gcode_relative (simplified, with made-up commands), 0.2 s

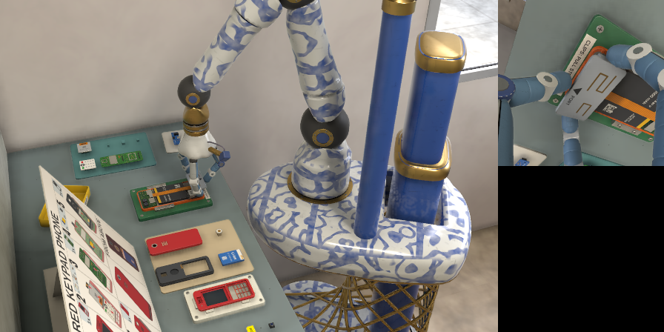R 353 51 40, 0 0 -100, 86 52 0, 52, tips 0 -18 140, 41 10 145, -41 9 145. Base. Camera -25 1240 1000, 17 -79 -59, -98 -21 0

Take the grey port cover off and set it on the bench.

G91 G1 X4.7 Y-4.6 Z8.4 A0.0 B0.0 C0.0 S37.2
M100 (thumb) 0.0 -7.0 2.3
M100 (index) 10.3 0.6 5.6
M100 (middle) -11.0 0.2 5.5
